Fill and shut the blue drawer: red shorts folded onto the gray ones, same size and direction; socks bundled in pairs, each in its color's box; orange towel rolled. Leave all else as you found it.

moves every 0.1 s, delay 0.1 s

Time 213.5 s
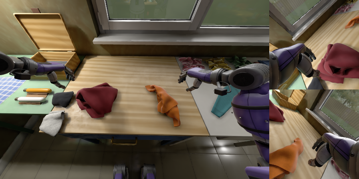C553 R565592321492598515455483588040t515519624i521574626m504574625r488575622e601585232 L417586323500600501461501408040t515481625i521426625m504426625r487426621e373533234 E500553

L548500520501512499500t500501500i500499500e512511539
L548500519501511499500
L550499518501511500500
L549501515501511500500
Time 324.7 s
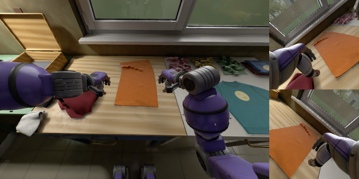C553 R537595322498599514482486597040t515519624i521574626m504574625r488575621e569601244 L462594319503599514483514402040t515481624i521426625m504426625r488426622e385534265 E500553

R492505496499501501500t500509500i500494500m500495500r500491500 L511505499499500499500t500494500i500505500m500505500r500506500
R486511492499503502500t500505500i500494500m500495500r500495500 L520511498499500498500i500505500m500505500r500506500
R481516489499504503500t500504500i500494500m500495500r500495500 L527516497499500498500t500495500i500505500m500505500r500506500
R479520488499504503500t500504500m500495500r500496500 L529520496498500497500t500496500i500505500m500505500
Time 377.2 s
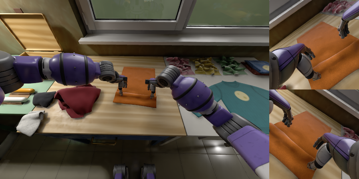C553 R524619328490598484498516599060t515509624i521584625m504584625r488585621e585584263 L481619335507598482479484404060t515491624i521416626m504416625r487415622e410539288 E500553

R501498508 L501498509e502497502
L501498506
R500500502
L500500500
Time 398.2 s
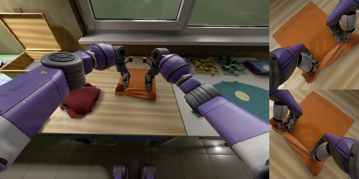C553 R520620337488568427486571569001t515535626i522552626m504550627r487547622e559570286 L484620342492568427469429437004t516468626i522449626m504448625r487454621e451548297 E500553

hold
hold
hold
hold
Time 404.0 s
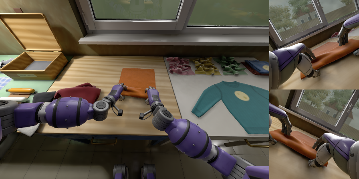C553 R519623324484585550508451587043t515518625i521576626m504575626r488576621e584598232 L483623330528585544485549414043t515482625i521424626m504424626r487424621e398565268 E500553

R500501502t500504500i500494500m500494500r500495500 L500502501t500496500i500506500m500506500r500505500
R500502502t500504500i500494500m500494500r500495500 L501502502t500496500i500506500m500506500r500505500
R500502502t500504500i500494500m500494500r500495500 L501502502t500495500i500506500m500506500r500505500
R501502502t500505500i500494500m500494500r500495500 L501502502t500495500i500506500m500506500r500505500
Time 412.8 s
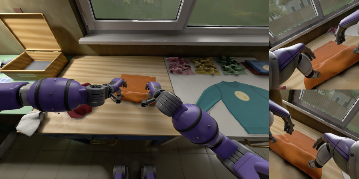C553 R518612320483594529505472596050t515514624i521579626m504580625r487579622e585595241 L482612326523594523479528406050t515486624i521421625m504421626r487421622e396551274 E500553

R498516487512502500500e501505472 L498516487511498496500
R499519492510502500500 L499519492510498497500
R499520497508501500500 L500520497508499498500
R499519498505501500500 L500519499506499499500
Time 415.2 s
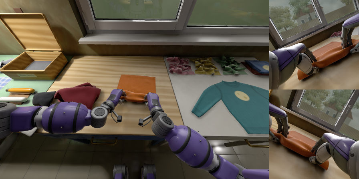C553 R518624318485585550508451587014t515527625i521555626m503558626r487557622e583599226 L482624323528585544485549414017t516473625i521441627m503442627r487443622e397565267 E500553

Rm501494499r501493499 Lt500490499i500506498m501503498r500505499
R500501495m500494500r501493499 L499502494t500485497i499507497m501504497
R500497488m500494500r501493499 L497498487t500485496r501505498
R500496482499500500500m500493499 L496497482498500500500
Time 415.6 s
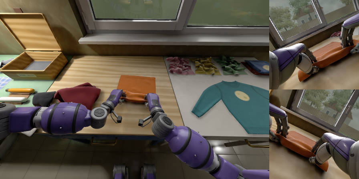C553 R518624316485585550508451587014t515526625i521556625m504554627r487552623e583599225 L482623322528585544485550414009t516468624i521444626m504444625r487446623e397565266 E500553

R500497481498500500500t500508499i500498500m500497498r500497499 L495498480497501501500
R499498481497500500500t500513497i499495498m501496497r500498499e505496493 L496498480497501501500t500491498e493495494
R498498481496499500500t500516496i499493498m501496497 L497498479497500501500e494495495
R498499485 L498499485497500501500i500507498
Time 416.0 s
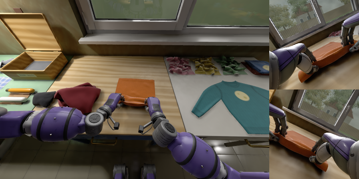C553 R517622308484587547508453588008t516530625i521554625m504552626r487548622e585598221 L480622313528587541484546413008t516467624i521443626m504445625r487449622e393564263 E500553

Rm500495498 L499500493
Lm500503499
Lt499490497i499508497
R500500500
R500498501497500500500i500494498 L500499501498500500500
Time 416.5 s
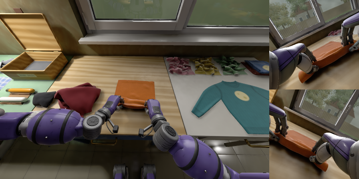C553 R517622305484587546507455589007t515530625i521553625m504552626r487548622e586597220 L480622310527588539483544412007t517467624i521444626m504445625r488449622e392564262 E500553

R500495503493499500500 L500496503494501502500
R501492507489498500500t500513497m500494498 L500493506489502503500
R502491509485498500500 L501490509486503504500
R502490510483497499500 L501489511484503504500
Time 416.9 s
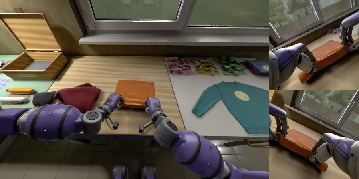C553 R517621307483591537506463593007t516530625i521552625m504551626r487547622e586597224 L480621311525592531481536409007t516467624i520444626m504445625r488450622e392560264 E500553

R501490511483497499500t500514496i499494498m501494497 L501490511484503504500
R501490512483497500500 L502490512484503505500i500507498
R502490514483497500500 L502490514484503505500e510471523
R503491515483497499500 L502490515484503505500
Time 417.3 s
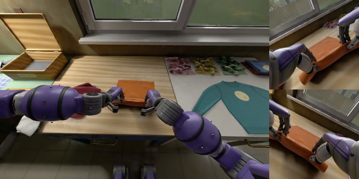C553 R517617310482598512502488599006t516530625i521552625m504550626r488547621e585596239 L480617315520598507475512404007t516467624i521444625m504446624r488450621e394550272 E500553

R502492516483497499500 L502491516483503505500
R502494517483497500500i500494498 L502494516483503504500
R503496517484497500500 L502497516484503504500
R503499517483497500500 L502499517484503505500
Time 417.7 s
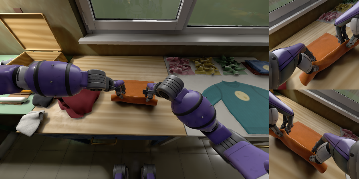C553 R518613316483598487497513599006t516530625i521552625m504550626r488547621e581592253 L481613321513598482471487405006t517467624i521445626m504446624r488450621e400539281 E500553

R503502517483498499500 L502501517484503505500m500502500
R502503517484498499500 L502503518484503505500i500507498e527494518
R502504518484497500500 L502505517484503505500e529499517
R503506517483497500500 L502506517484503505500m500503499e532506516
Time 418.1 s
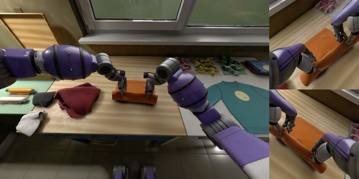C553 R518613322484591462493537593005t516530625i521551625m504550626r488547621e575588265 L482613327505591459469463413006t517466624i521445626m504446625r488450621e411535289 E500553

R503508517484497499500 L502508516484503504500t499489497i499507497e535511515
R502511516484497499500 L502510515484503504500
R502514515484498499500 L502513515485503505500
R503514513486498499500 L501514513487502505500
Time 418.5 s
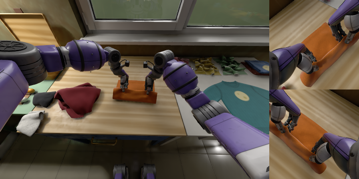C553 R519616328486579440488559580005t516530625i521551625m504550626r488547621e567581276 L483616333497578438468440426005t517466624i521445625m504447625r488450621e426539295 E500553

R503512510490498499500 L501512509490502503500
R502509505494499499500 L500508505494501502500
hold
R501502500
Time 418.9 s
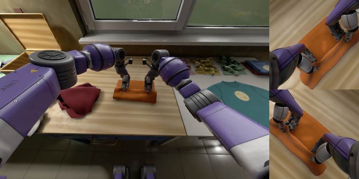C553 R520620332488567427486572568005t516530625i521551625m504550626r488547621e560575283 L484621337492567426469428438005t517466624i521446625m504447625r488450621e443546297 E500553

hold
hold
R502499501505501499500t499510497i500499499m500499499r499504501 L499497502505499499500t499493498i500503499m500499500r500497501
R502493501512502500500t499499499i500512501m500511500r499515502 L498492502512498497500t499504500i500491501m500488501r499488501
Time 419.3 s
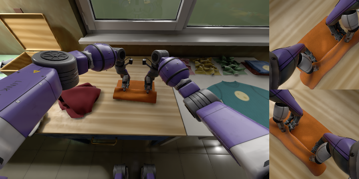C553 R520620332488568427486571569005t516530625i521551625m504550626r488547621e560575283 L484621337492568427469428437005t517466624i521446625m504447625r488450621e443547297 E500553

R502490501516503500500t499487499i500521501m500523501r499525502 L498489501516497496500t498516500i500479500m500482500r500478501
R501491501518504500500t499483500i499521500m501523500r500524500 L499489501517497495500t498519500i499484500m500480500r500478500
R501492502518504500500t499486500i500517499m501514499r501513499 L500490502517497495500t499515500i500484499m500486500e467483492
R501493501517503500500m500509498r501509498e519509485 L500491502517497495500t500507500i500492500m500492500r500490499e471484492
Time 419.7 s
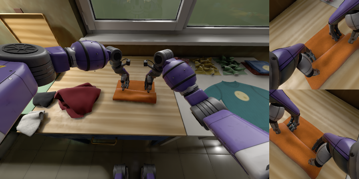C553 R520617334486583447490552585040t515518624i521573626m504573626r487573623e567580277 L483617339499583444468447421040t515482625i521427626m504426625r487427622e428541296 E500553

R501493501517503500500t500498500i500504500m500505499 L500492501517496495500t500502500
R501494501517503500500 L499494501517496495500r500497500
R501495501517503501500 L499495501517497495500m500499500
R501496501517503501500 L500496501517497495500
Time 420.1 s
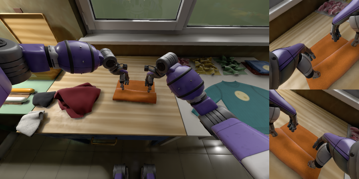C553 R521614335484594471494528596050t515514624i521579626m504579625r487579621e574584270 L483614340508594468470471409050t515486625i521420626m504421625r487420622e417535292 E500553

R501496504513502500500 L501495503512498496500
R500495508506501500500 L501495507
R500496507 L501496508
R501498504 L501498504500500500500
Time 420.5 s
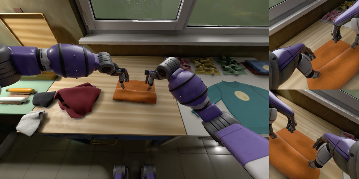C553 R521612338483598487497513599050t515514624i521579626m504579625r487580621e577586266 L484612343513597482471486405050t515486625i521420626m504421625r487420622e412534289 E500553

hold
hold
R500500499 L499500499501500500500e500497500
R499500495503501500500 L498500495503499499500
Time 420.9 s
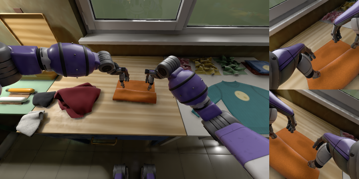C553 R521611338483598486497513599050t515514624i521579626m504579625r487580621e577586266 L484612343513598482471486405050t515486625i521420626m504421625r487420622e412534290 E500553

R498499489507501500500 L498500489506499498500
R497499483510501500500 L498500483509498498500
R497499481512502500500 L498499480511498497500
R497500480512503500500 L498499479512498497500
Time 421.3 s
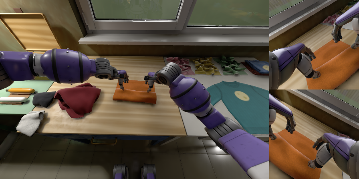C553 R520611334483598498499502600050t515514624i521579626m504579625r487580621e579588261 L484612338515599493473497404050t515486625i521420626m504421625r487420622e407535287 E500553

R497500480512502500500 L498500480512498497500
R497500481512502500500 L498500481512498496500e486516485
R498501482513502501500 L498501481512498496500
R497503482512502501500 L498503481512498497500
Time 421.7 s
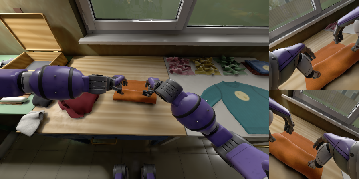C553 R519611326483597517503483598050t515514624i521579626m504579625r487580621e582593250 L483611330521597511476516404050t515486625i521420626m504421625r487420622e399542280 E500553

R497505481512502500500 L498505481512498497500
R498508481513502500500 L498508482512498497500
R498512483512502500500e503506469 L498512484512498497500
R499516488512503500500e501505472 L498516488512498497500
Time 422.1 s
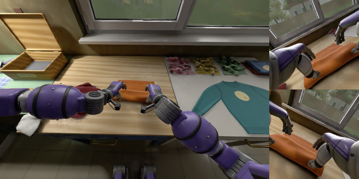C553 R518613318483592536505465593050t515514624i521579626m504579625r487580621e584597236 L482613323525592529480534408050t515486625i521420626m504421625r487420622e395552272 E500553

R499519493511502500500 L499519492511498497500
R499520496508501500500 L500521496508498498500
R499519498505501500500 L500520498505499498500e505514496
R500512500 L500511500503500499500
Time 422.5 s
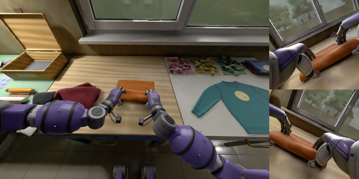C553 R517621316485586549508452587050t515514624i521579626m504579625r487580621e584599226 L482621320527586543485548413050t515486625i521420626m504421625r487420622e395562267 E500553

R500505500501500500500
hold
hold
R501501501t500504500i500497500m500498500r500497500 L500502501t500498500i500503500m500503500r500503500
R501501502t500506500i500495500m500496500r500495500 L500503502t500495500i500505500m500505500r500505500
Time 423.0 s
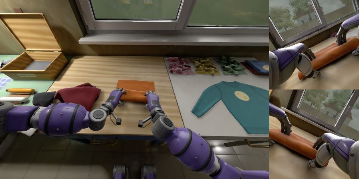C553 R517623316485585550508450586050t515515624i521579626m504579625r487580621e583599224 L482623320528585544485549414049t515485624i521420626m504421625r487420622e396564267 E500553

R501502503i500495500m500496500r500495500 L500503503i500506500m500505500r500505500
R500502503t500504501i500494500m500496501r500495500 L500503503t500496500i500506500m500505500r500506500
R500501502t500503501i500494500m500496501r500495500 L500502502t500497500i500506500m500505500r500506500
R500501502t500504500i500494500m500495500r500495500 L500502502t500497500i500506500m500505500r500506500
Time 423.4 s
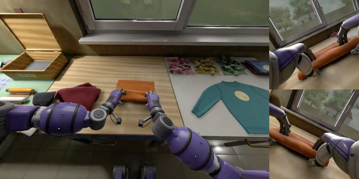C553 R518624317485585550508451587038t515521624i521573626m504575625r487574621e583599224 L482624321528585544485549414037t515479624i521427626m504426625r487426622e396564267 E500553

R500502502t500506500i500494500m500494500r500496500 L501503502t499497500i500507500m500505500r500506500
R500502502t500506500i500494500m500494500r500495500 L501503502t499497500i500507499m500505500r500506500
R500502502t500505500i500494500m500495500r500496500 L500503502t499497500i500507499m500505500r500506500
R500502502t500506500i500494500m500494500r500495500 L500503502t500497500i500506500m500505500r500506499
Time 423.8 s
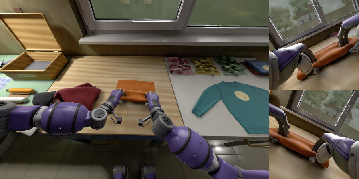C553 R518624318485585550508450586025t515527625i521566626m504568626r487568621e582599224 L482624322528585544485549414025t515474624i521435626m504433625r487434622e397564267 E500553

R500502502t499506499i500493499m500494499r500495500 L500503502t500497500m500505500r500507499
R501502502t499506499i500492499m500494499r500495500 L500503502t500497501i500505500m500505500r500506499
Rt499507499i500493499m500493499r500495500 Lt500497501i500507500m500506500r500506500
R500502501t500502499i500493499r500494500 Lt500495500m500506499r500506500
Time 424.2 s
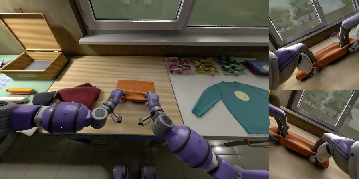C553 R518624318485585550508450586017t515530625i521560626m504564626r487563622e582599225 L482625323528585544485550415017t515471624i521441626m504438626r487439622e397565267 E500553

Ri500496499m500494499r500494500 Lt500493499i500508499m500507499r500507499
R500503500i500498499m500493499r500493499 Lt500492499i500509498m500507499r501508499
Rr500493499 Lt500497499i500504498r501508499
Rt500505499i500497499m500498499r501493499 Li499503499m500507499r501502499
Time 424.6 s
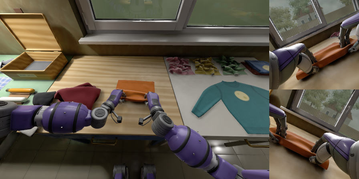C553 R518624319485585551508450586016t515528625i521558626m504560626r487559623e582599225 L482624323528585545485550415011t516470625i522445627m504443626r487443623e397565268 E500553

Rt500509498i499494498m500498498r501497499 Lm500507499
R500502496t500514497i499492498m500496498r501495498 L499502497t500494499m500502499r500503498
R500499488 L497499491t500489498i500506498m501503498r500502499
R500497481498500500500t500511497r500496498 L496498485498500500500t500485496i500508497m501504497r500503499
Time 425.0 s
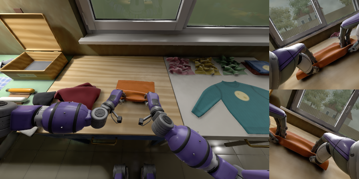C553 R518624318485585551508450586012t516531624i521557626m504559626r487557623e582599225 L482624323528585545485550415011t515471625i521446626m503446627r487444622e397564267 E500553

R499497478497500500500t500510497i500492497m500496498r500497499 L495497481497500501500t500485496i499509497m501505498
R499497479497500500500 L495497480497500501500m500505498e493495495
R498498480496500500500t500510497m500496499 L496498479497500501500
R499499484e504497495 L497499483497500501500m500505498
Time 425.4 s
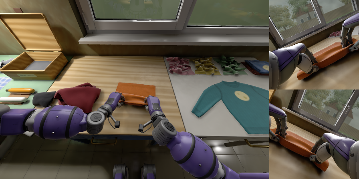C553 R517622310484586548508453588009t516533624i521556626m504558625r487555622e584599220 L481623315528586542484547413007t516468625i521447626m504446626r487447622e394563265 E500553

R499500492e504498499 L498500490
Re501499500 Li500508497r500501500
Rt500511497 Lt501486496
hold
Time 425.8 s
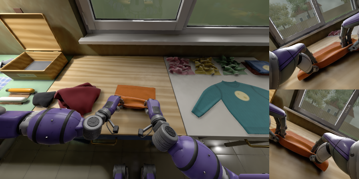C553 R516622305484587546508455589009t516532624i522556625m504557625r487554622e584598218 L480622310527588540484545412007t515468625i521447626m504446626r487447621e393563263 E500553

R501499500499499500500 L499500501499500500500r500501499
R501497502495499500500i499492498 L500497503496501501500
R501494505491499500500 L500494505492502503500
R501492507488498500500 L500492507488502504500
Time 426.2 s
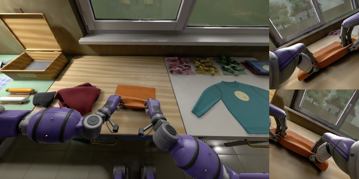C553 R516622306484589543507458590009t516532624i521556626m504557625r487554622e585598220 L480622311527589537483542411006t516468625i522447626m504446626r487448621e393562264 E500553

R502490509485497500500t500512497m500496499 L501490509485503504500
R502489511483497499500 L501489511484503505500
R501490512483497499500 L501490512484503505500
R502490513483497500500t500513496i499492497 L501490513483503505500e508470521
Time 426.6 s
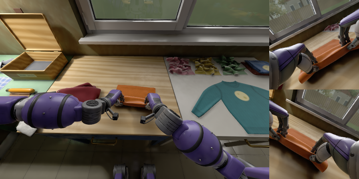C553 R517618309483596523504477597008t516532625i521555626m504556626r487554622e585597232 L480619313522596517477522405006t516469625i522448626m504447626r487448621e393553270 E500553

R502490514483497500500m501496498 L501490514483503505500e511468522
R502490516483497500500r500499500 L502490516483503505500t500485496e513470521
R503492517483497500500 L502492517484503504500e516473520
R503494517482497499500 L502494517484503505500
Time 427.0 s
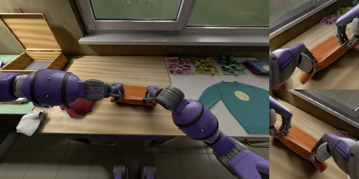C553 R517615313483598498499502600007t516533625i521555626m504556625r487553621e582595247 L481615318516598493473497404006t516469625i522448626m504447626r487448621e398541278 E500553

R502497517483497499500r500499499 L502497517484503505500i499508497m500505498
R502499517483497500500 L502499517483503505500
R502502517483497500500m500497499r500499500 L502501518484503505500
R503503518483497500500 L502503518484503505500
